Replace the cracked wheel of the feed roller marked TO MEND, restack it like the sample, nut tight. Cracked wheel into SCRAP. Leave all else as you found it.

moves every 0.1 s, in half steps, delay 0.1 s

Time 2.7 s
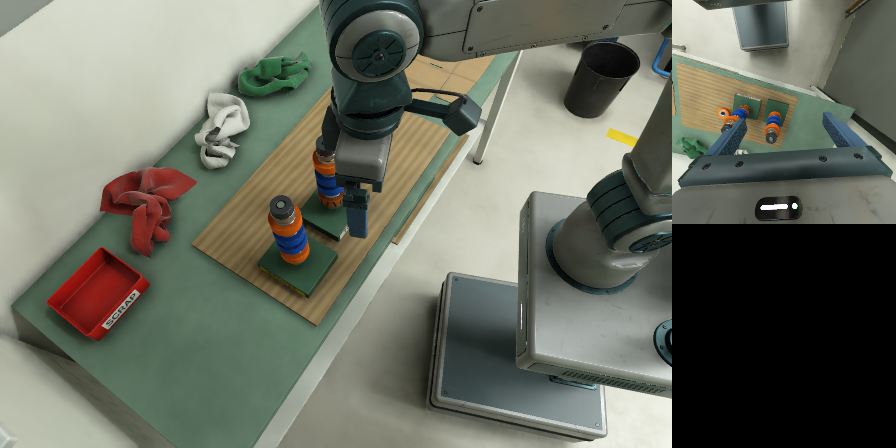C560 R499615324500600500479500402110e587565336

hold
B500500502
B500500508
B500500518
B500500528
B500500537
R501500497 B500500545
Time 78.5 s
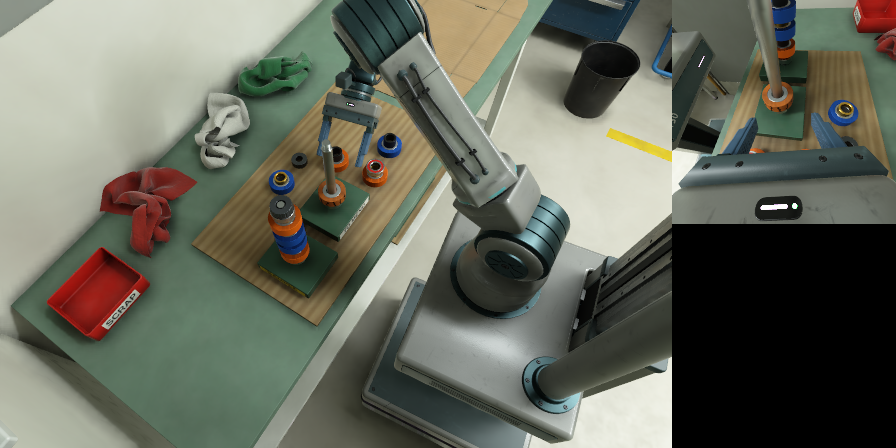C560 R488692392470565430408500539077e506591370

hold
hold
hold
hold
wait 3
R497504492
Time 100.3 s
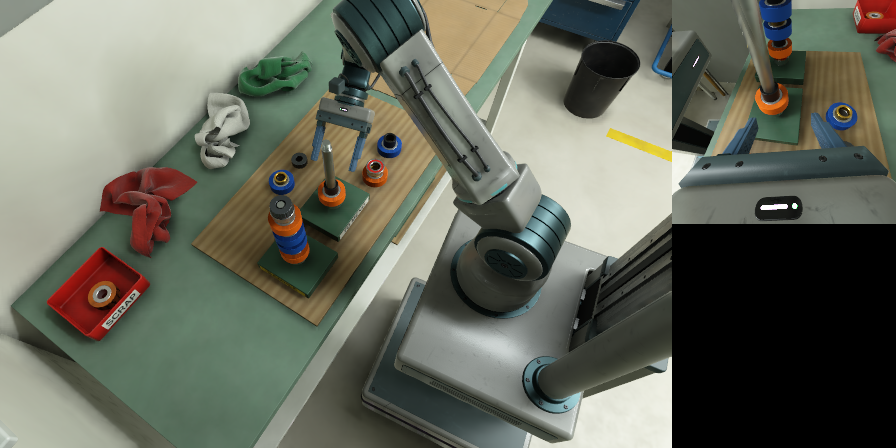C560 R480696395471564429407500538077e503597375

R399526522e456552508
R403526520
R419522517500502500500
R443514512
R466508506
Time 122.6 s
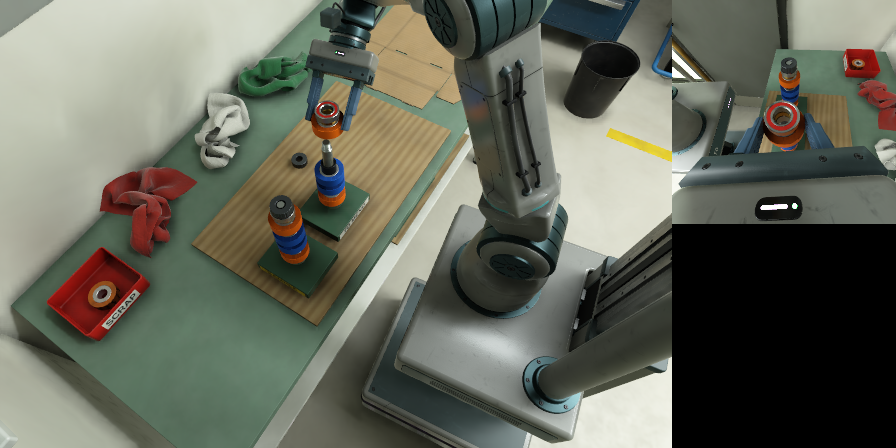C560 R483650381470564429408500539056e529570350

hold
R499502498
hold
hold
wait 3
R503508501
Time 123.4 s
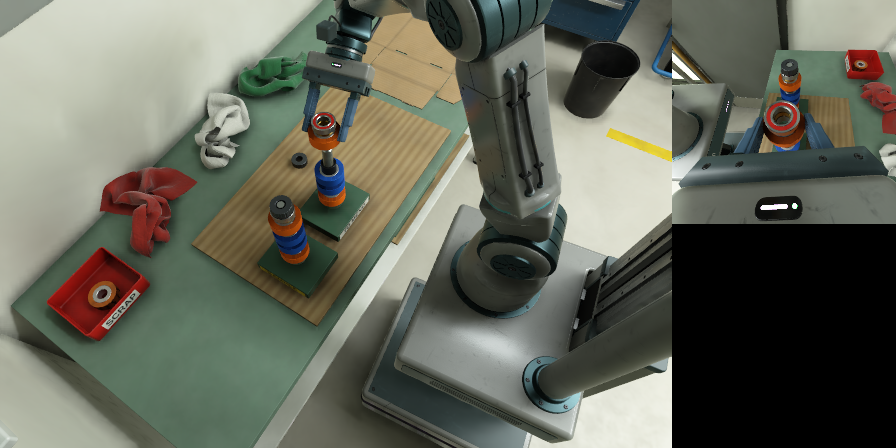C560 R482652378470564429408500539056e529570349

R503518501
R501530502e477510506
R500534500
R499538498
R500538500
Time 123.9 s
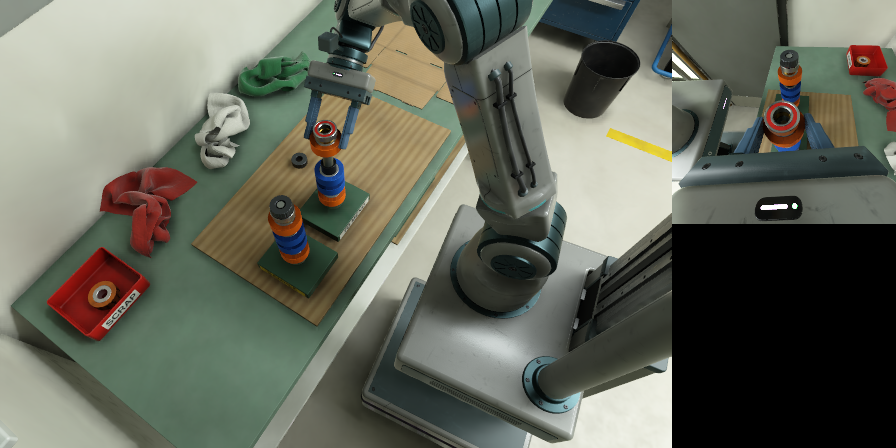C560 R483660378470564429408500539056e525572351

R500538500
R501538502
R501532502
R501526502
R501520502
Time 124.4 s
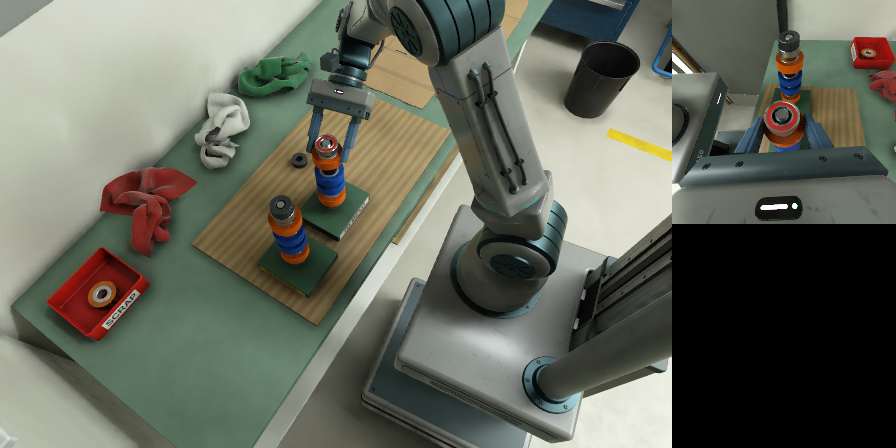C560 R483669378470564429408500539056e520575354

R501516502
hold
hold
R500500500
hold
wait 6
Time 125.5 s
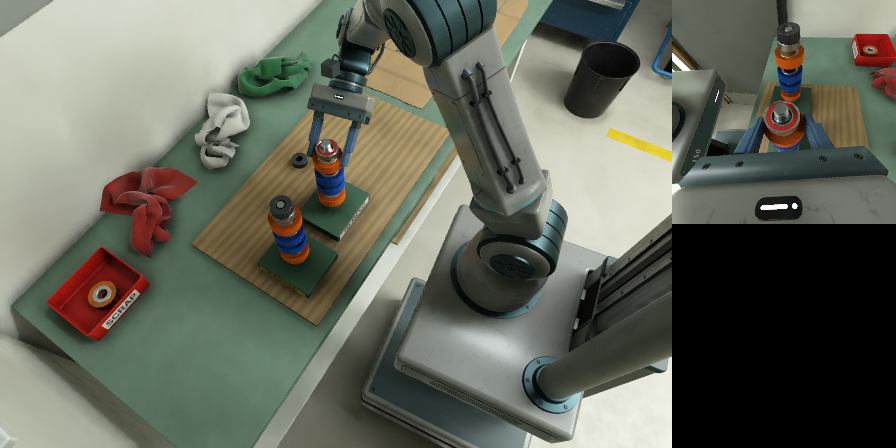C560 R483670378470564429408500539056e519576355

R500500500500500500521
hold
hold
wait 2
R503498508
R506496517
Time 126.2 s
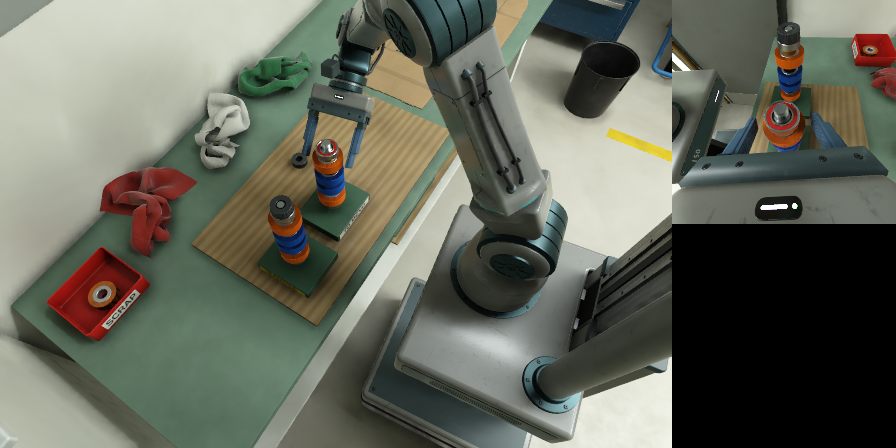C560 R483670378470564429408500539077e519576355

R515488535
R522478554
R524480566503494501500
R517492564508484504495
R499518551518468508500
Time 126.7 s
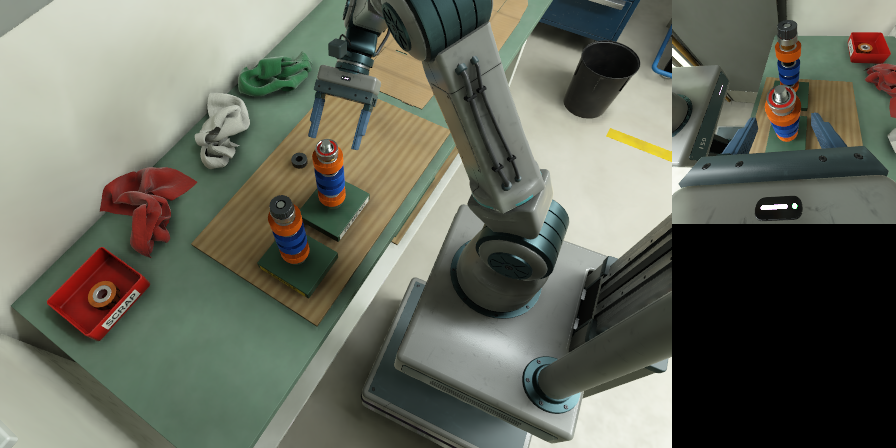C560 R487667390472565429407499536077e518578361

R482546538531450514493
R467568533541432519500
R459580534546422522496
R454586536549418523500
R452588537551416522496e455524482
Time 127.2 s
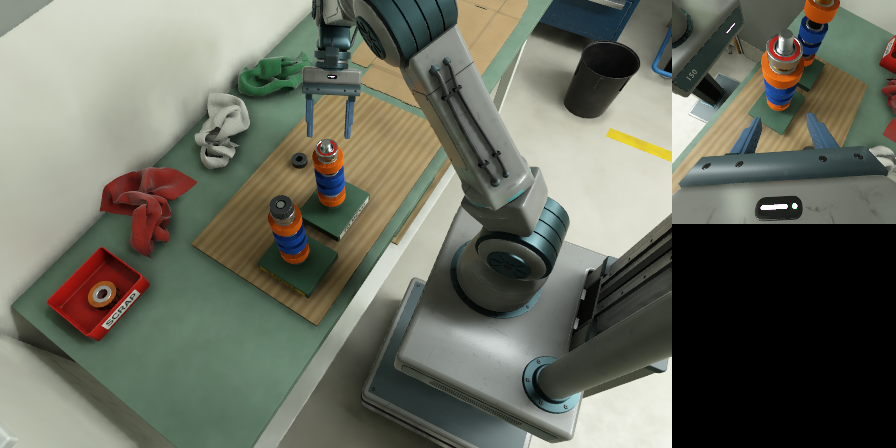C560 R482679399493580441402484490065e511584363

R450586539551416524500e460520476
R449584540551416524497
R450580539549422523500
R451572535544428520500
R460554530536442517500
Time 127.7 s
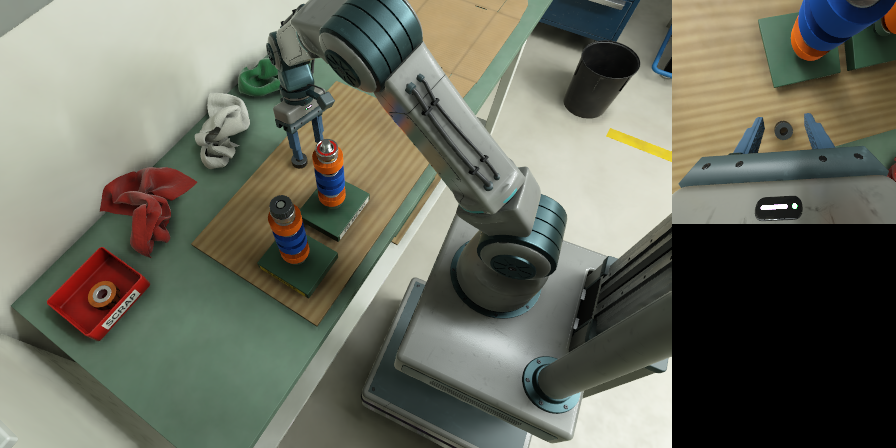C560 R468702409505599484445489417058e501590359

R473536520526460512500
R487518511513480508500
R497508503505492502500
hold
hold
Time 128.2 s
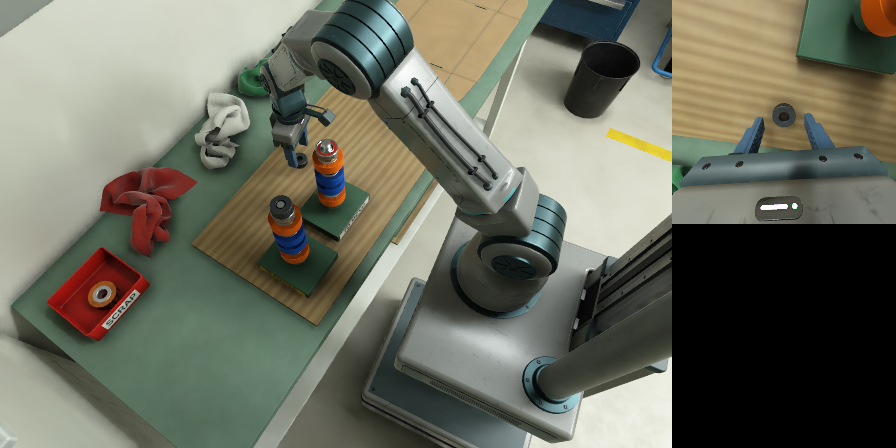C560 R463709413500600500468500405058e499590358

hold
hold
hold
R498506501
R498514501
R496526501
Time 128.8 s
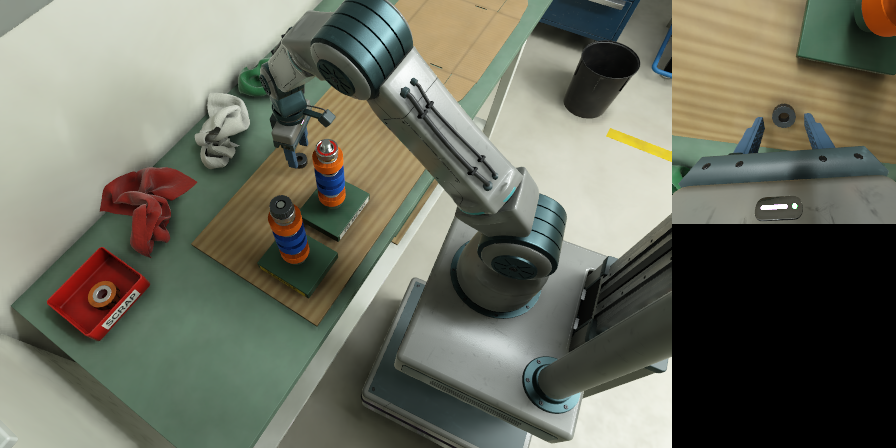C560 R463710413500600500468500405058e499591359

R498532501
R499528503
R501520502
R500510500
hold
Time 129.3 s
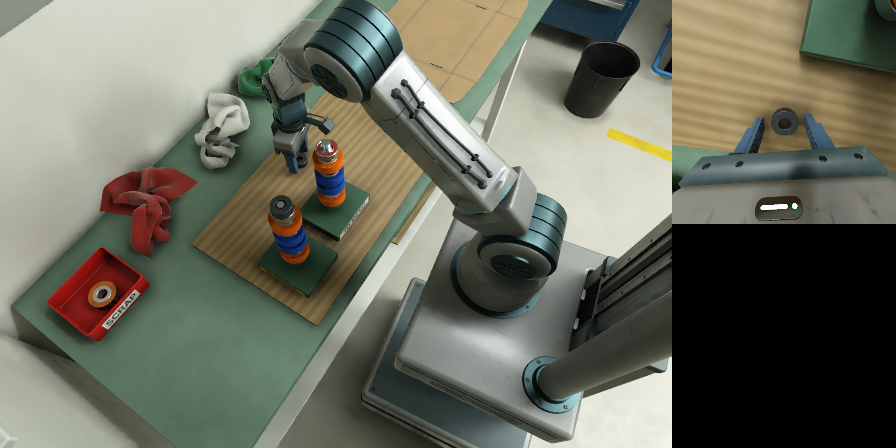C560 R463716413500600500468500405058e497594361

hold
hold
R500500500501500502460
R500500500501500502460
R500500500500500500460
R500500500499500498490
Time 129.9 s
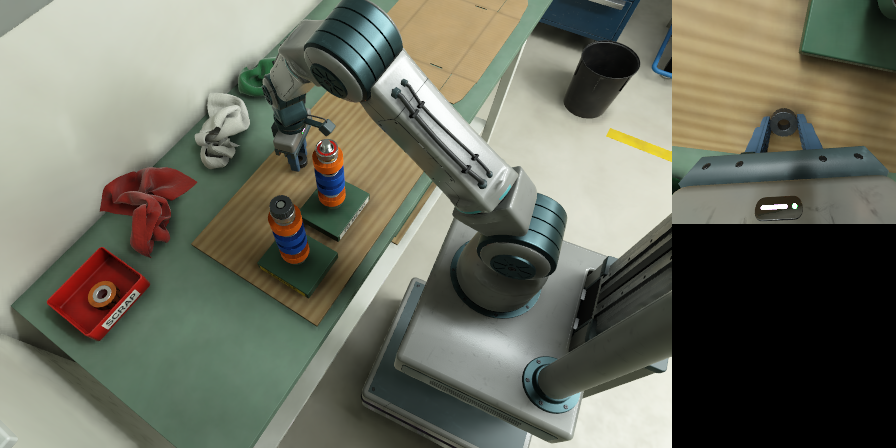C560 R463716413500600500468500405037e497594361

R500498500500500500490
R500488500500500500490
R500472500
R501444497
R502420493500496500500
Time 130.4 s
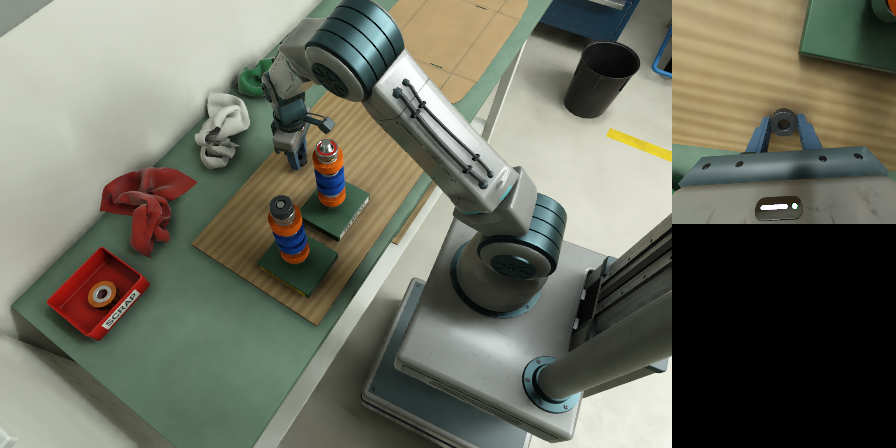C560 R463712413500600500468500405037e499591359

R502402482500488500500e540450458
R502396471500482500500
R503396461500476500500
R505396456500472500500
R506398451500470500500
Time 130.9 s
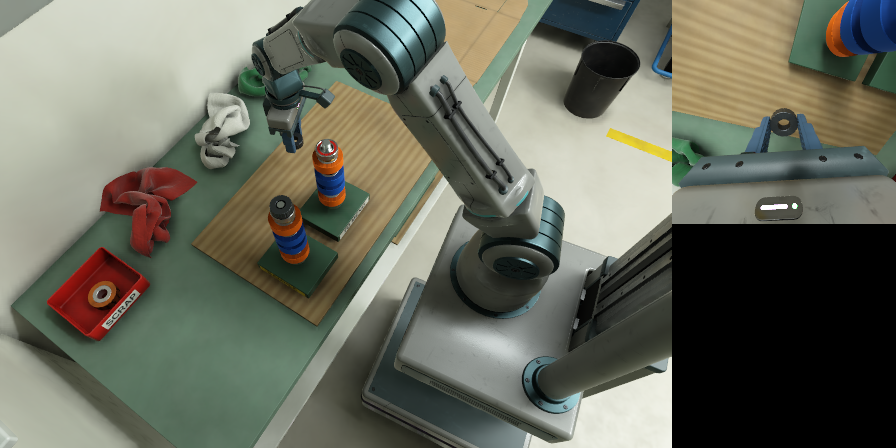C560 R463690408500600500479500402037e508581351

R507400449500468500500
R512404447500466500500
R521406446499466498500
R535412443499466498500
R547418442500466500500
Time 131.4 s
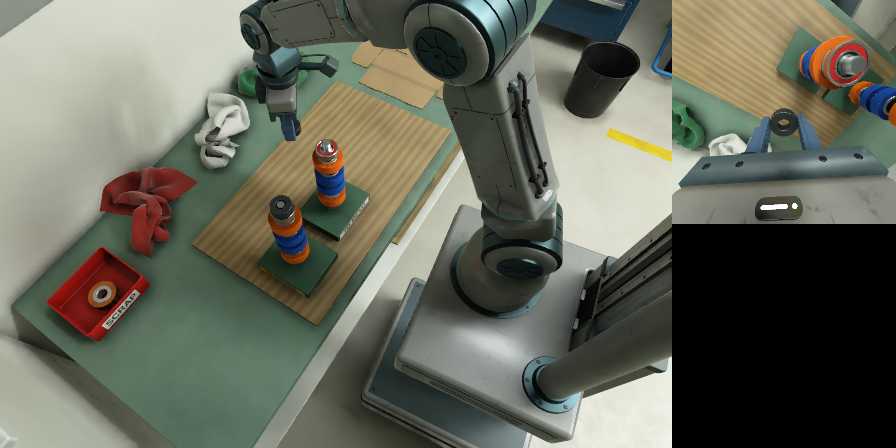C560 R466663393500600500510500400037e531568340

R560432444500468500500
R564446449500470500500
R557472458499476498500
R542494470499482498500
R524516485
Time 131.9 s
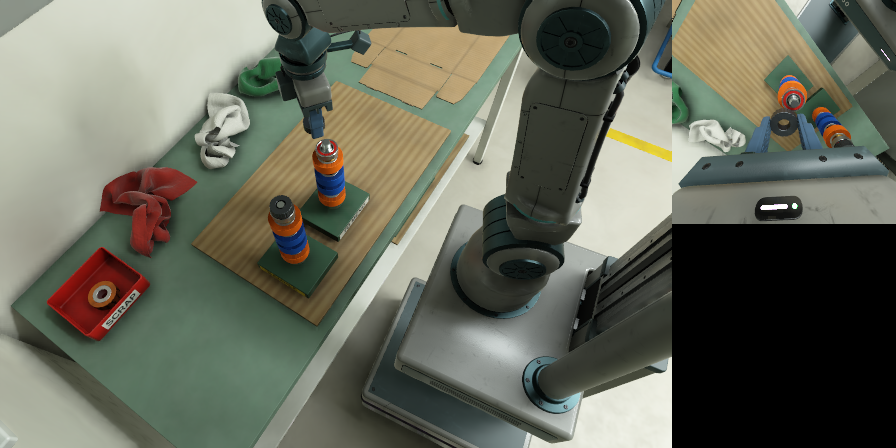C560 R481650381500600500534500406037e552563334

R511524494500496500500
R504518499
hold
hold
hold
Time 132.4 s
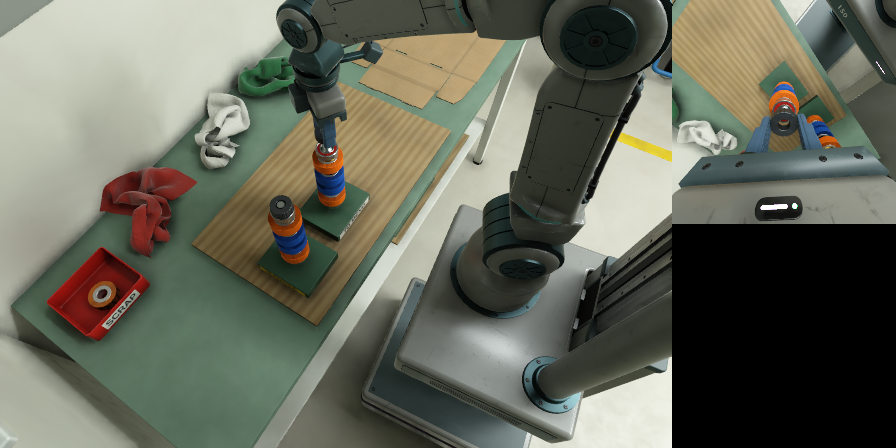C560 R483654379500600500537500407037e552563334

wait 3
R500500500
R498504501
R497506499
R499508498
R499510498
R500512500
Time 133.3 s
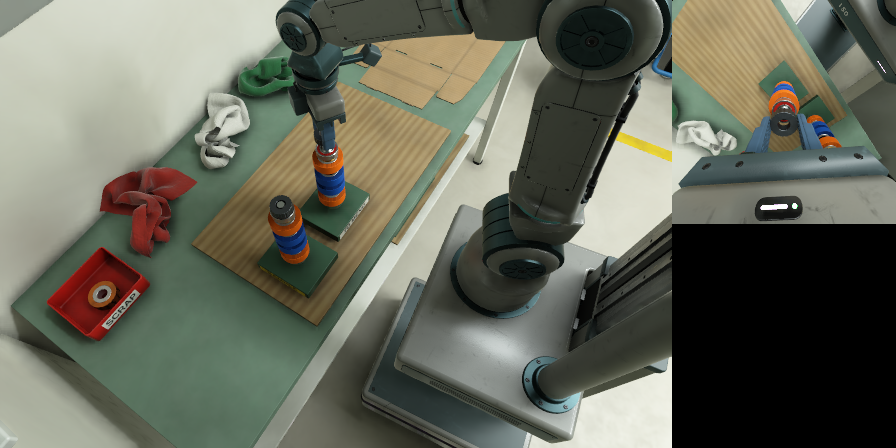C560 R482655379500600500537500407037e551563334

R498510501
R500510500
R500510500
R500510500
R501510502
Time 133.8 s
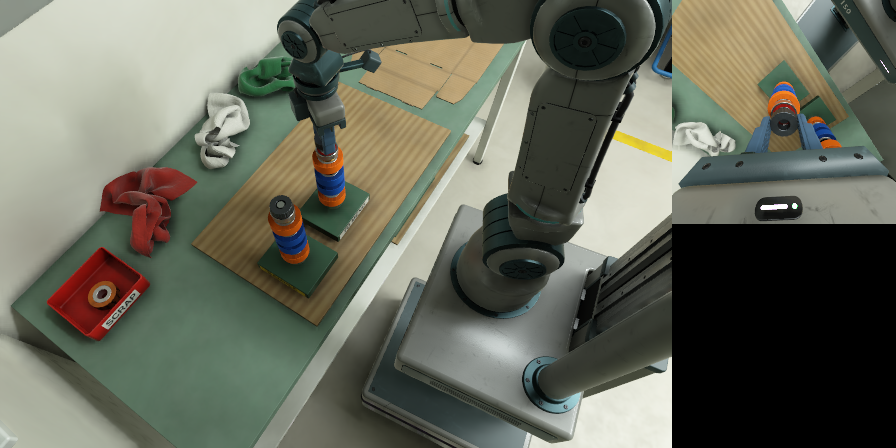C560 R482658379500600500537500407037e550563335

R501514502
R500512500
R498510501
R500500500500500500500
hold
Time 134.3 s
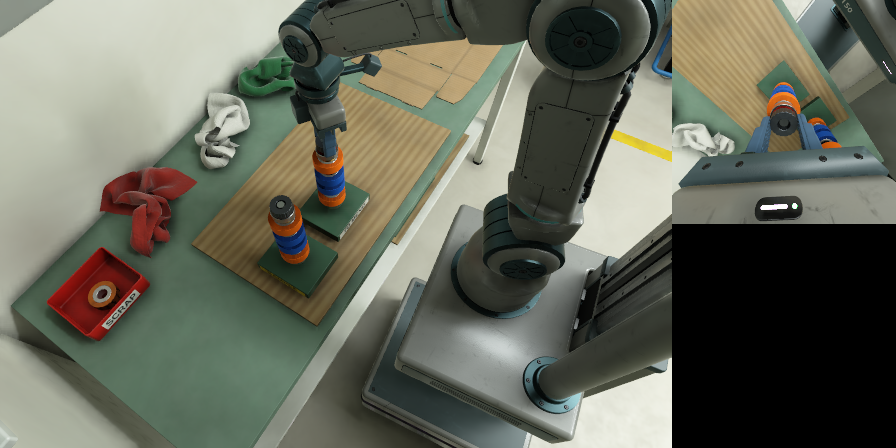C560 R483659379500600500537500407037e549563335

hold
hold
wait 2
R499500503500508500500
R499500503500548500500
R499500503500592500500
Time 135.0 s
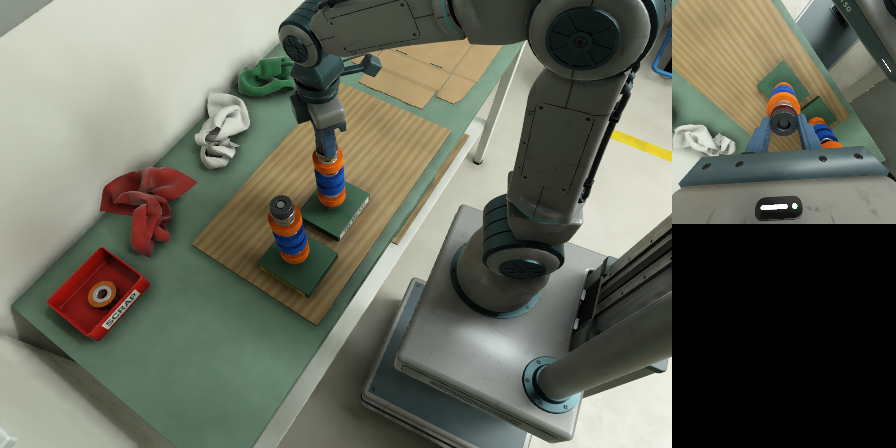C560 R483659379500600500526500403037e550563335

R499500503500618500500
R499500503502622499500
R499500503502624499500
R501500502500624500500
R500500500500624500500
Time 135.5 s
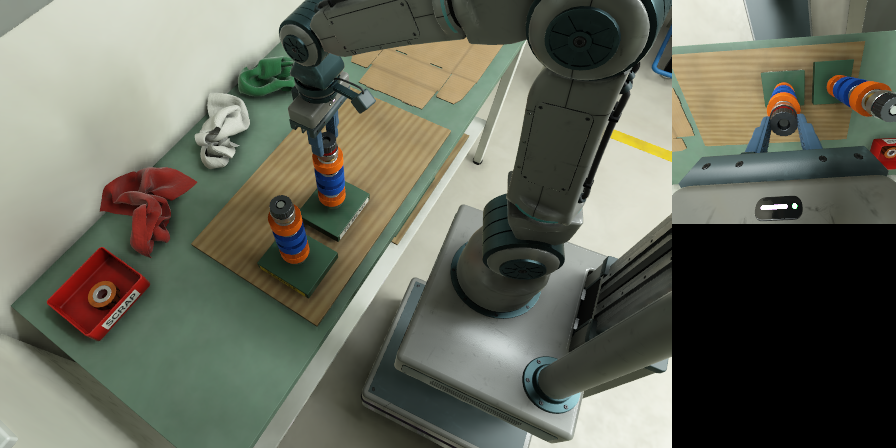C560 R483659379500600500430500429037e550563335

R500500500500622500500
R500502500500622500500
R500502500499624498500
R500502500499624498500
R499502498499624498500
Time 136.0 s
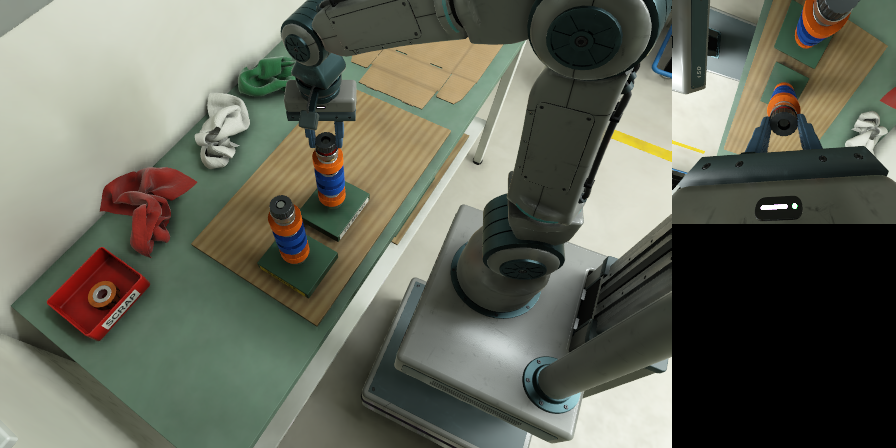C560 R483659380500600500404500527037e550563335

R497502499500622500500
R497502499499622498500
R497502499499624498500
R497502499500624500500
R497502499500624500500
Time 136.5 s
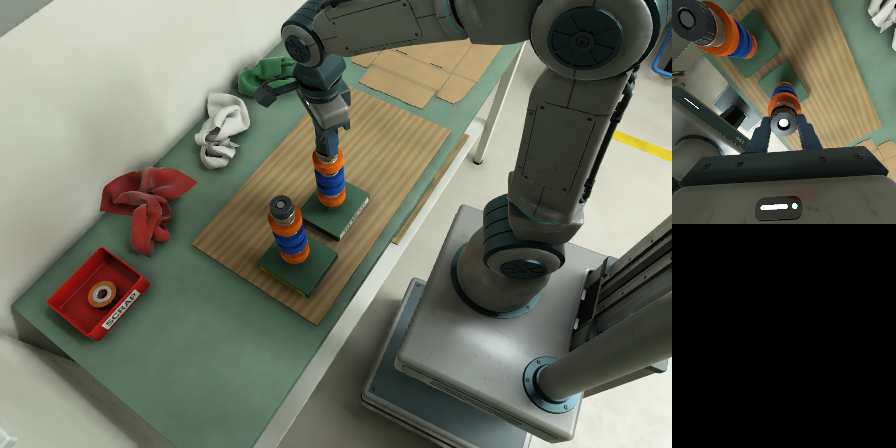C560 R483660379500600500477500597037e550563335

R496502499500616500500
R496502501500576500500
R496502501500532500500
hold
hold
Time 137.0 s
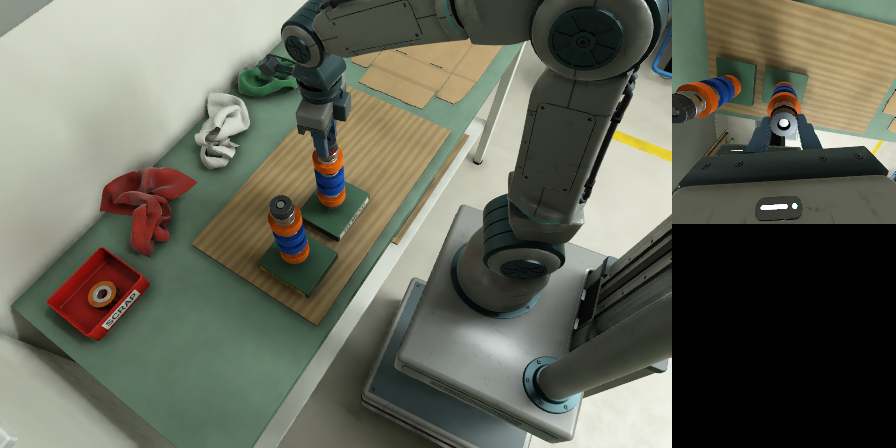C560 R483660379500600500532500595037e550563335

R498500501500500500500
hold
hold
hold
R500500500500500500500
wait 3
R500500500500500500513
hold
hold
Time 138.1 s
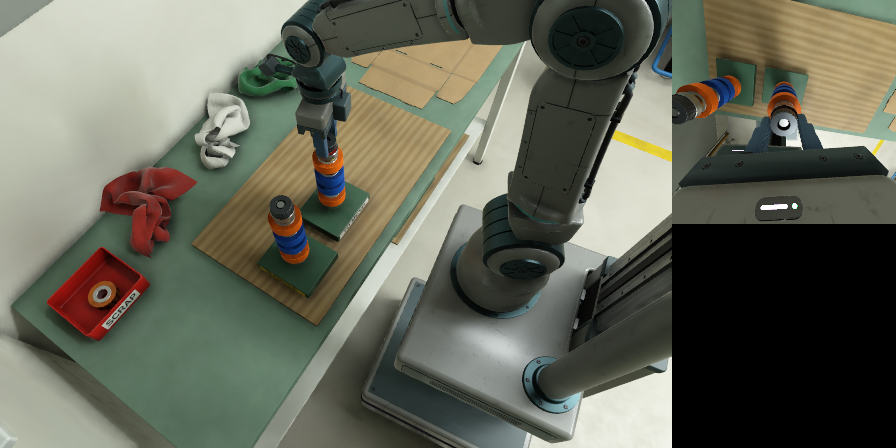C560 R483660379500600500532500595050e550563335

R498500501500468500500
R498502501500420500500
R496502501500384500500
R498500501500374500500
R500498500500372500500
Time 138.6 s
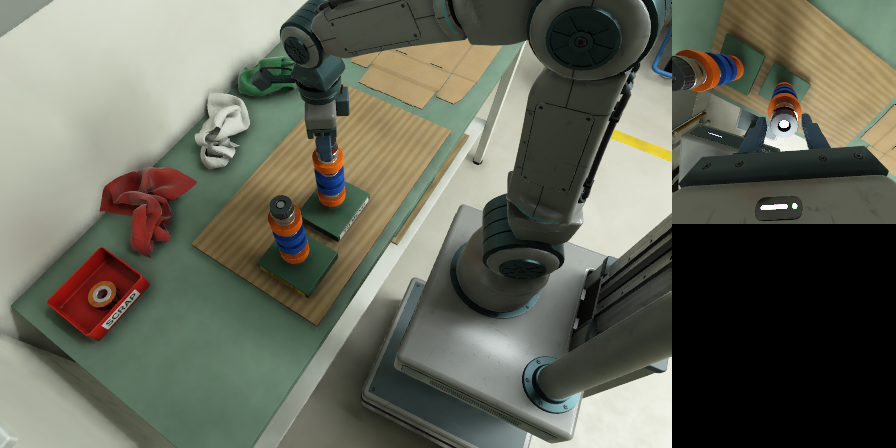C560 R483660379500600500477500597050e550563335

R500500500500372500500
R500500500498372501500
R500500500498374501500
R500500500500374500500
R500500500500372500500
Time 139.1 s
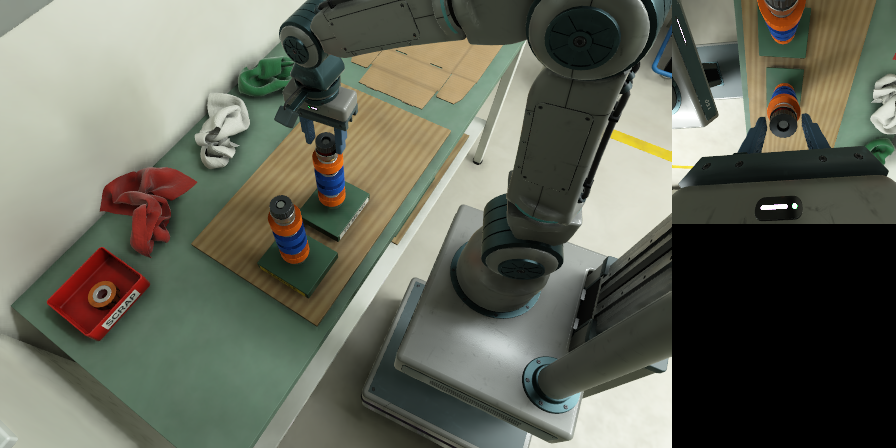C560 R483660379500600500403500523050e550563335

R500500500500372500500
R501500502500372500500
R500498500500374500500
R500498500500374500500
R498500501500372500500
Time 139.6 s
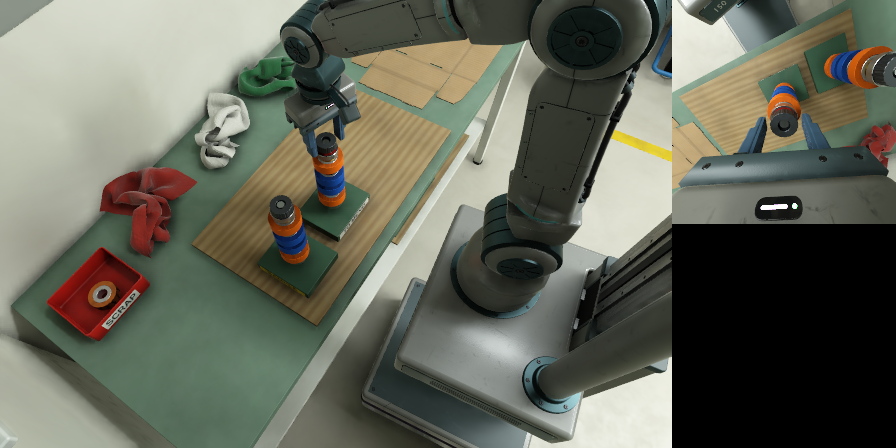C560 R483660379500600500435500424050e550563335

R500500500500372500500
R500500500500372500500
R500500500500374500500
R500500500500372500500
R500500500500372500500
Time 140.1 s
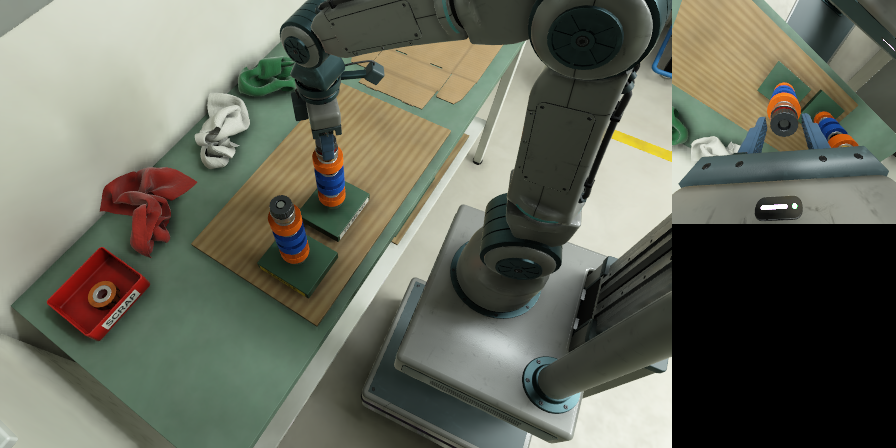C560 R483660379500600500539500408050e550563335

R500500500500372500500
R500500500500374500500
R500500500500374500500
R500498500500372500500
R500498500500372500500
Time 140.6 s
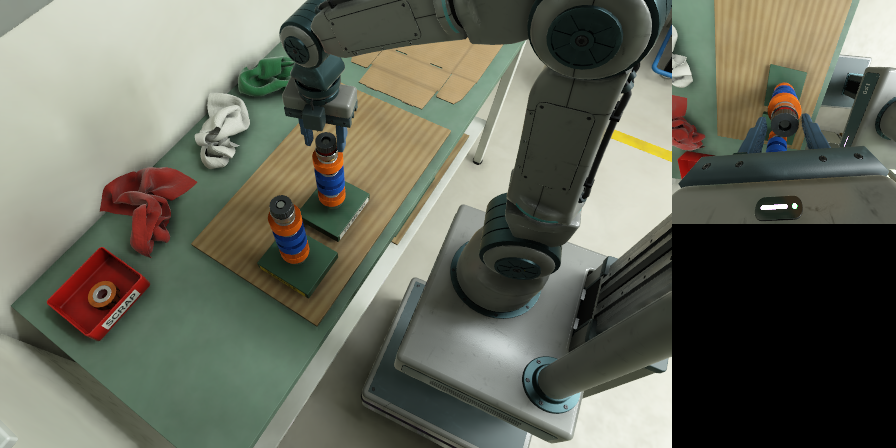C560 R483660379500600500600500493050e550563335

R500500500500372500460
R500500500500404500460
R498500501500452500463
R498500501500486500500
hold
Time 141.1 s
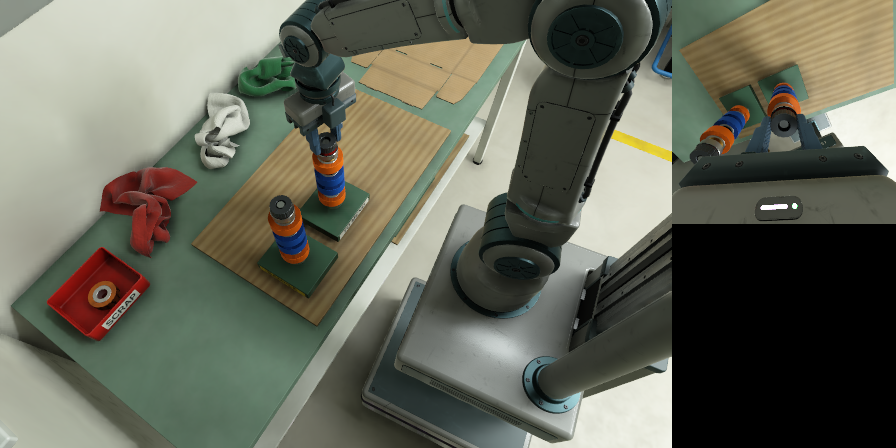C560 R483659379500600500576500565037e550563335

R498500501500532500500
R498500501500580500500
R500500500500616500500
R499500498500626500500
R497500499500628500500
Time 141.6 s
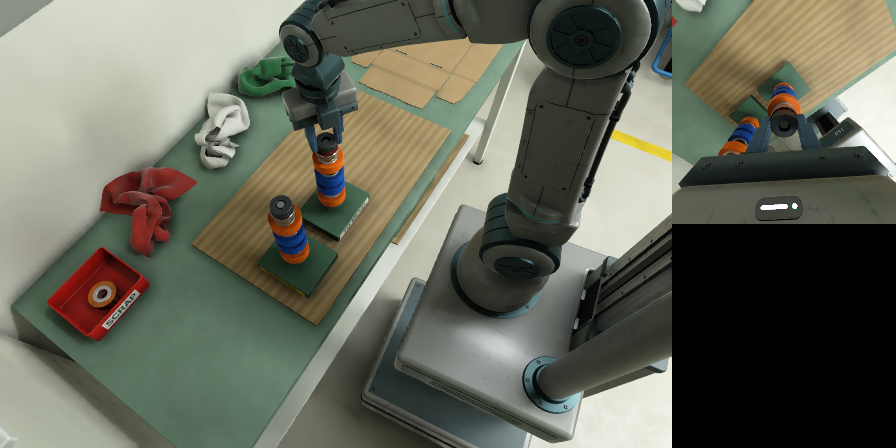C560 R483659379500600500599500515036e550563335

R497500499500628500500
R497500499500630500500
R497500499502630499500
R496500499502630499500
R496500499500628500500
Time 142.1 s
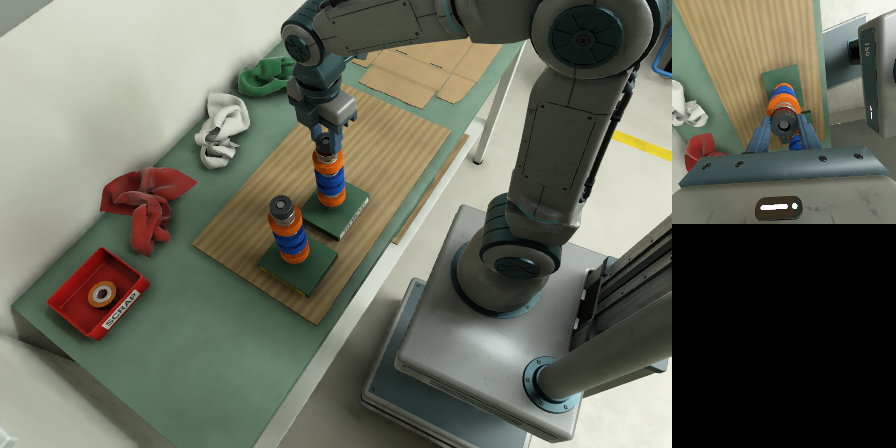C560 R483660379500600500558500419036e550563335

R496500499500628500500
R496500499500628500500
R496500501500628500500
R496500501501628502500
R496500501501630502500
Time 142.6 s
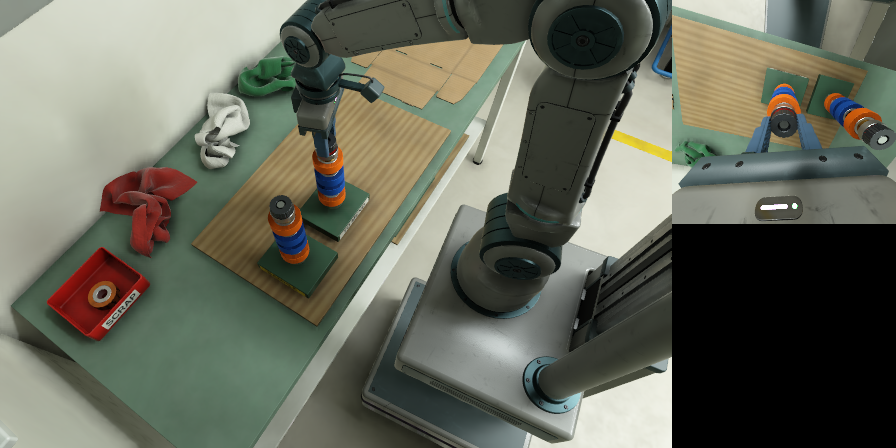C560 R483660379500600500454500411036e550563335

R496500501500630500500
R496500501502628499500
R497500503502628499500
R497500503502628499500
R497500503502630499500
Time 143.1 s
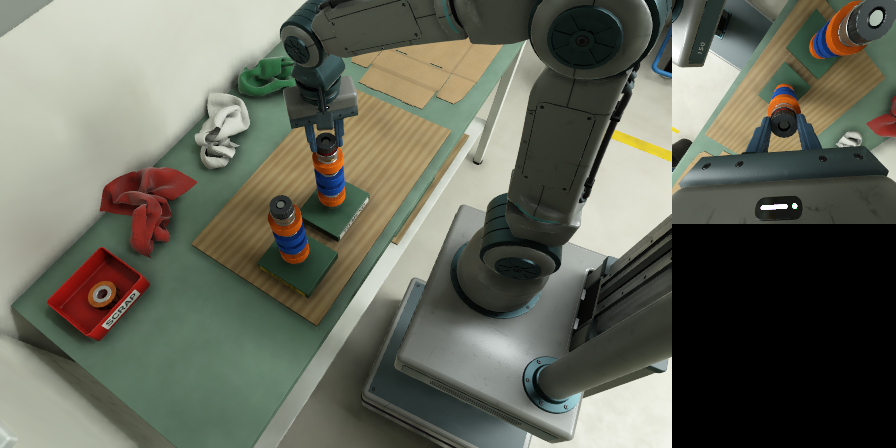C560 R483660379500600499400500501036e550563335

R497500503502630499500
R499500503502630499500
R499500503501628497500
R499500503499628498500
R499500503500628500500
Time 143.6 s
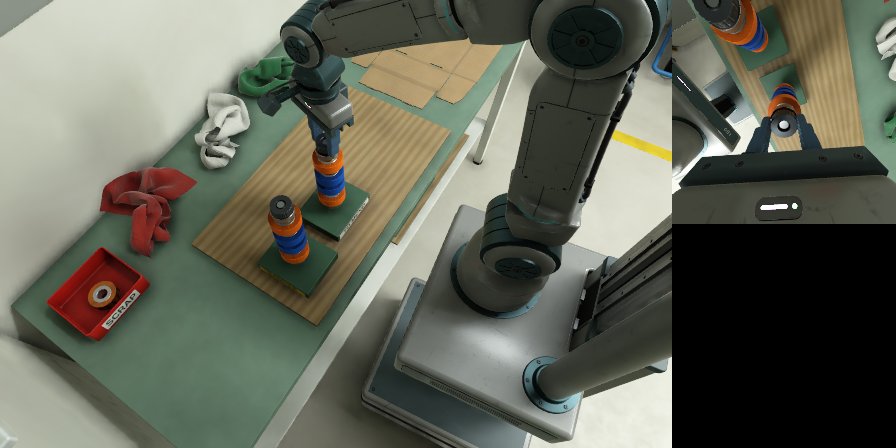C560 R483660379500600500447500585036e550563335

R501500502500628500500
R501500502500596500500
R500500500500550500500
hold
hold
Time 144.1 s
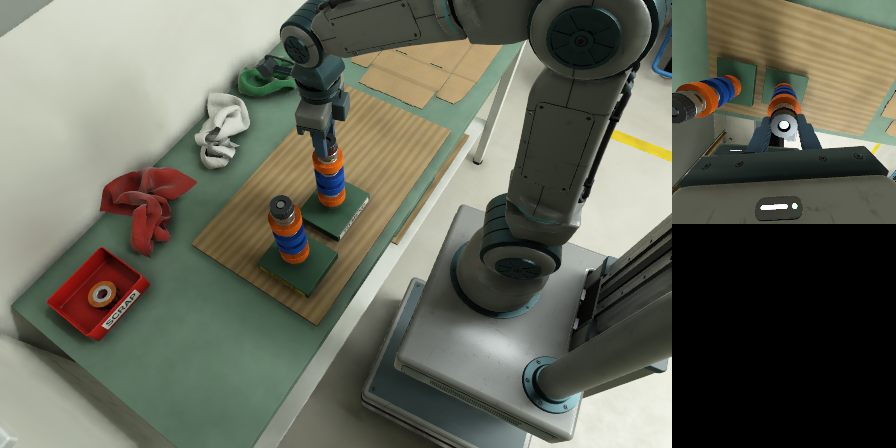C560 R483660379500600500532500595036e550563335

R500500500500500500514
hold
hold
hold
R500500500500498500500
R500500500500468500500
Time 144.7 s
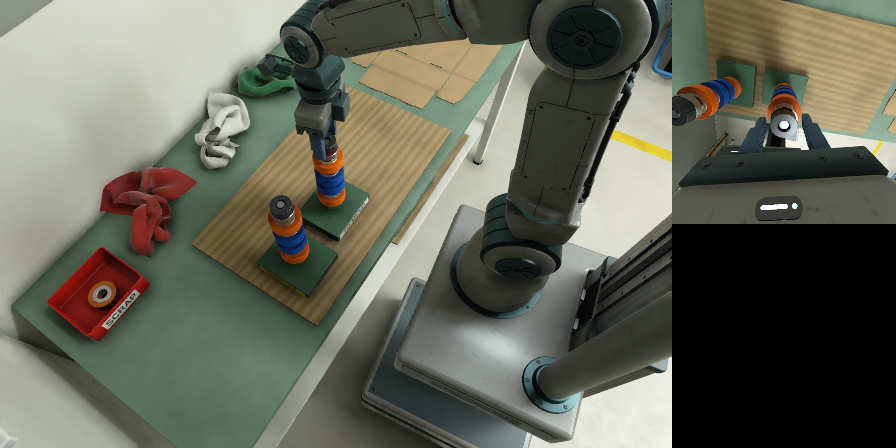C560 R483660379500600500532500595050e550563335

R500500500500422500500
R500500500500386500500
R500500500500374500500
R500500500500372500500
R500500500500372500500
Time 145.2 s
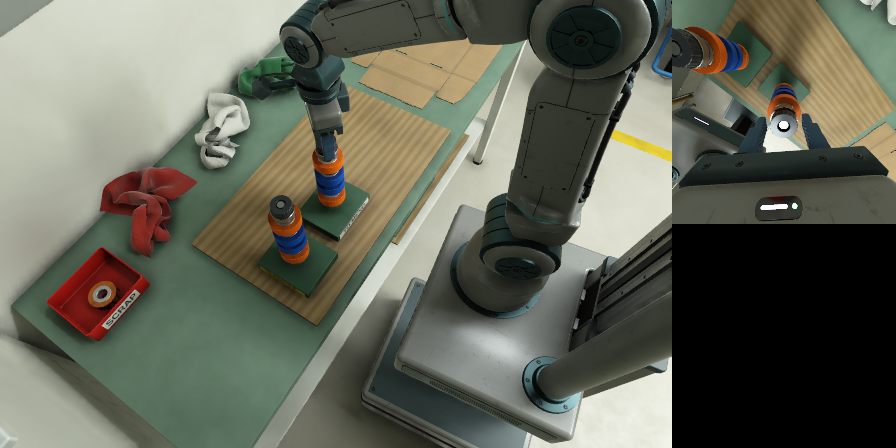C560 R483660379500600500456500590050e550563335

R500500500500372500500
R500500500500374500500
R500500500500374500500
R501500502500372500500
R501500502500372500500
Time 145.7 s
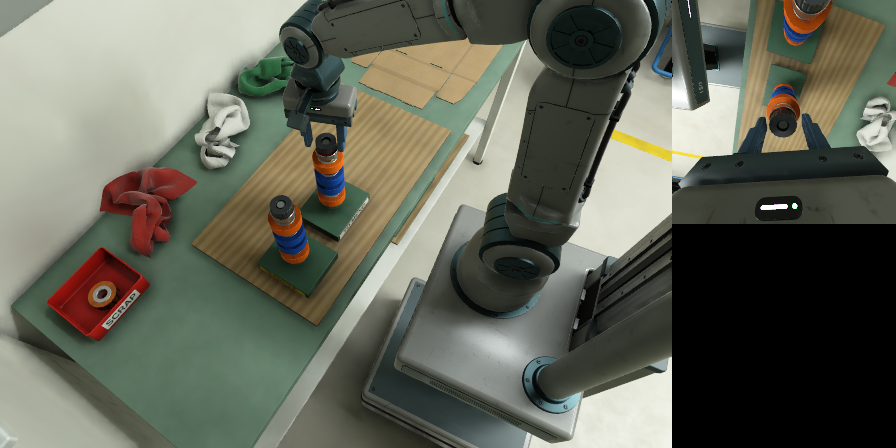C560 R483660379500600500400500501050e550563335

R500500500500372500500
R499500498500372500500
R500500500500372500500
R500500500500374500500
R500500500500374500500
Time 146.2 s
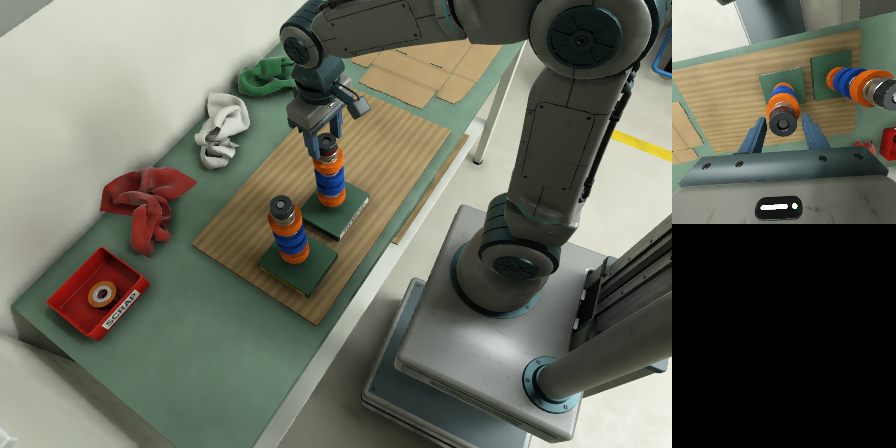C560 R483660379500600500454500411050e550563335

R500500500500372500500
R500500500500372500500
R500500500500372500500
R500500500500372500500
R501498502500372500500
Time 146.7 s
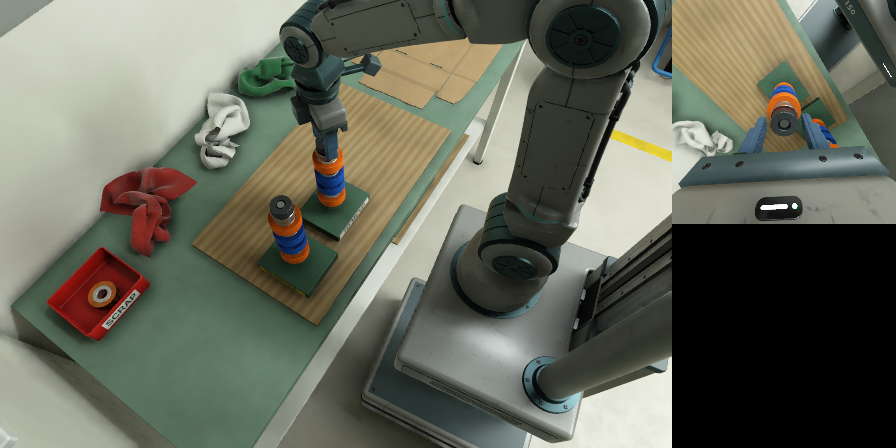C560 R483660379500600500549500413050e550563335

R501498502500374500500
R500500500500374500500
R499500498500372500500
R500500500500372500500
R500500500500372500460
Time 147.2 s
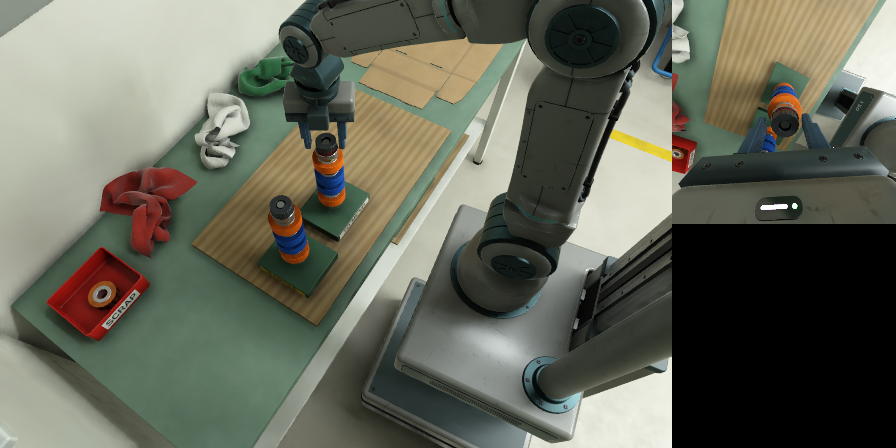C560 R482660379500600500600500505050e550563335

R500500500500404500460
R500500500500450500460
R500500500500486500490
R500500500500500500490
R500500500501532502490
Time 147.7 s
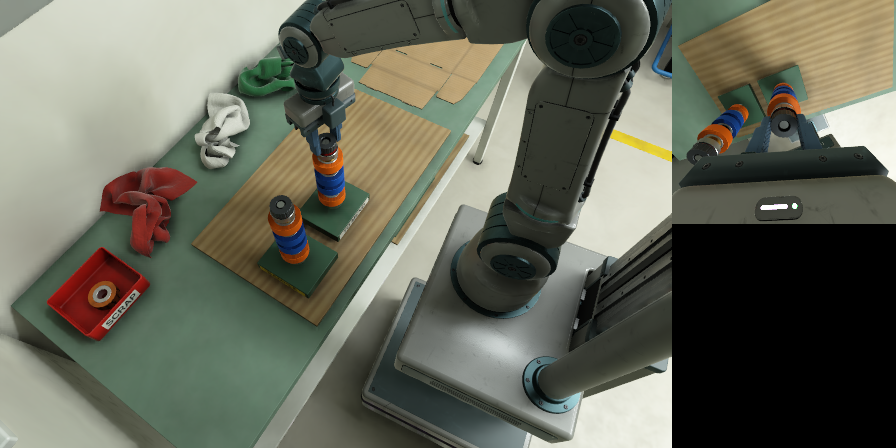C560 R483660379500600500575500566037e550563335

R500500500501578502500
R500500500500614500500
R497500499500626500500
R497500499500628500500
R497500499500628500500
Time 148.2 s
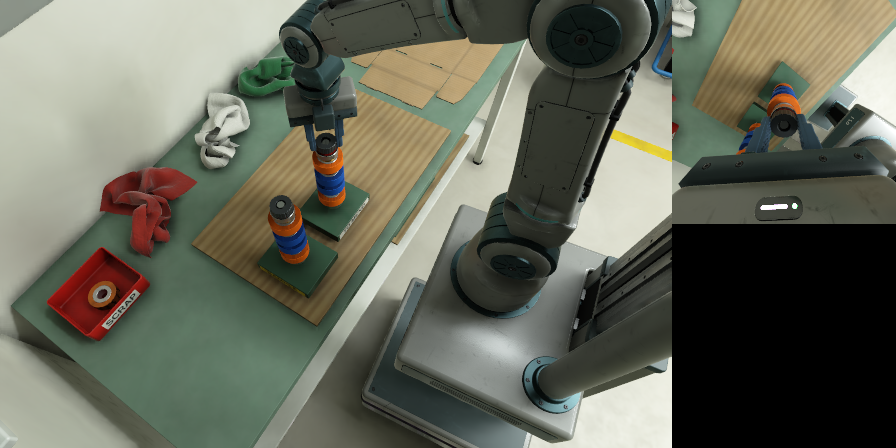C560 R483660379500600500600500494037e550563335

R497500499500628500500
R497500499500628500500
R497500499500628500500
R496500499500628500500
R496500499500628500500
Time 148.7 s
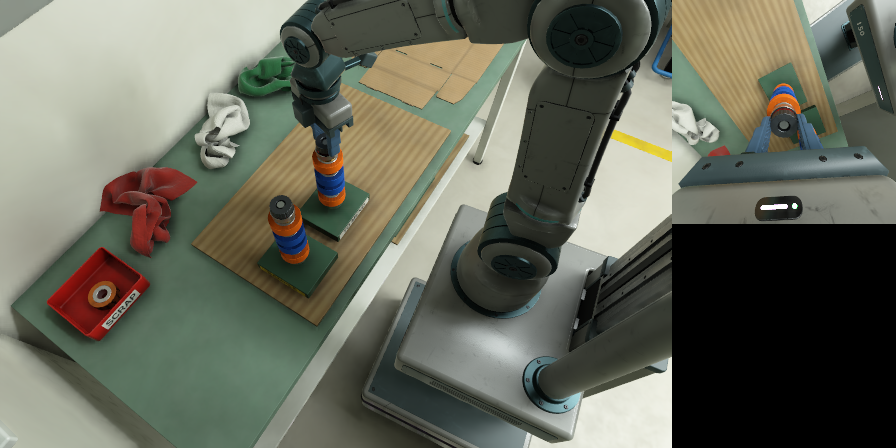C560 R483660379500600499539499408037e550563335

R496500501502628499500
R496500501502628499500
R496500501503626501500
R496500501503626501500
R496500501502628499500
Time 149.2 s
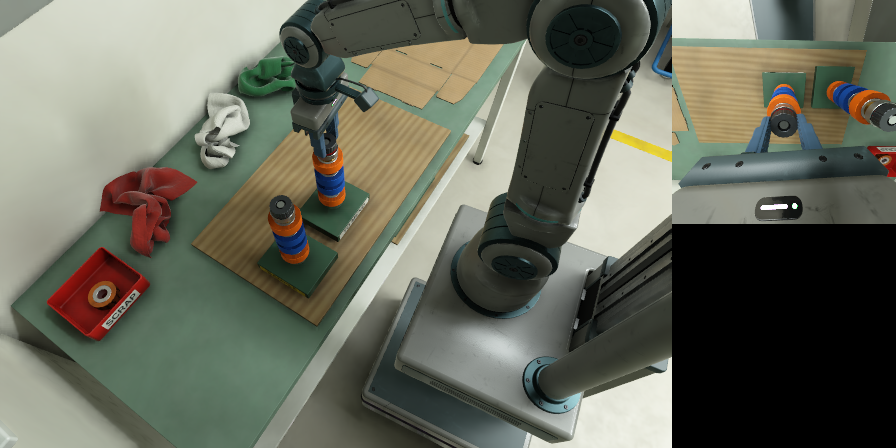C560 R483660379500600500436500423037e550563335

R496500501500628500500
R497500503500628500500
R497500503502628499500
R497500503502628499500
R499500503502628499500
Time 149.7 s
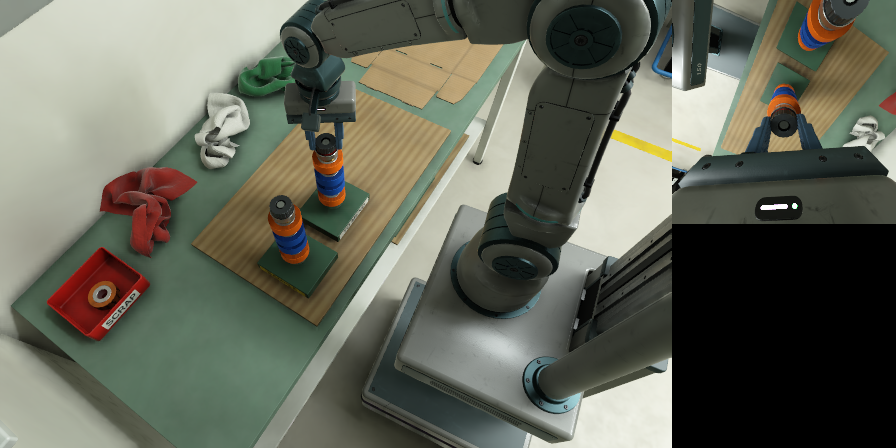C560 R483660379500600500403500523037e550563335

R499500503500628500500
R499500503500628500500
R499500503500628500500
R498500501500628500500
R498500501502626499500
